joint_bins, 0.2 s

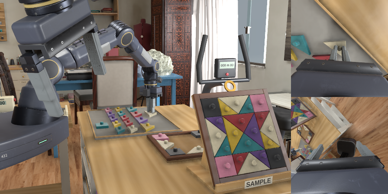R joints 6 43 9 42 -3 96 -3, 603 -236 1125, 0 39 -92, 4 -92 -39, 110. L joints 56 50 -40 59 30 60 -10, 200 751 835, 0 1 -100, 99 -16 0, 14. Torso joints 531. Base. Camera 919 -591 1197, -48 86 -19, 87 49 -1

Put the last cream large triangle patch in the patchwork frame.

128 128 128 128 128 128 128 255 128 128 128 128 128 129 128 26 128 128 128 128
